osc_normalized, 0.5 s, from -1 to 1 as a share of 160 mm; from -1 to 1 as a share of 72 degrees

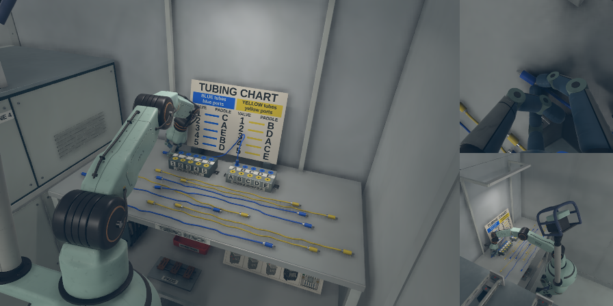R 653 163 12, 1 41 -91, -1 -91 -41, 16, tips 0 28 103, 9 3 143, -9 3 143. Base. Camera -447 -423 712, 84 22 -49, 28 -96 4

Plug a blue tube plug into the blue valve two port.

[0.000, 0.000, 0.000, 0.000, 0.000, 0.000, 0.82, 0.000, 0.001, -0.009, -0.063, -0.054, -0.059, 0.054, -0.046, -0.049, 0.000, 0.000, 0.000]
